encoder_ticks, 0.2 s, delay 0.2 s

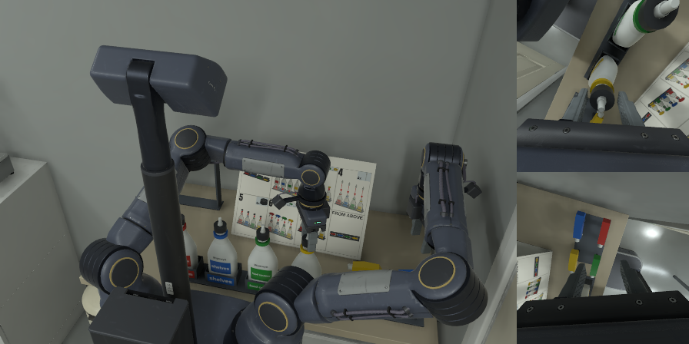R joints -69 -37 -65 97 -54 99 71, 298 -475 1138, 0 0 -100, -94 -33 0, 52. L joints -27 71 63 76 -62 90 -152, 323 -210 1056, 0 0 -100, 91 42 0, 46. Torso joints 572. Base. Camera -577 -304 1891, 80 20 -57, 24 -97 -1
1262,1627,1307,3151,1434,3176,2850,52,1740,2851,2766,2918,1346,3074,324,46,572,0,0,2048

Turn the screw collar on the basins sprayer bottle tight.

1262,1628,1307,3150,1435,3177,2850,52,1715,2811,2696,2917,1407,3033,841,46,571,0,0,2048
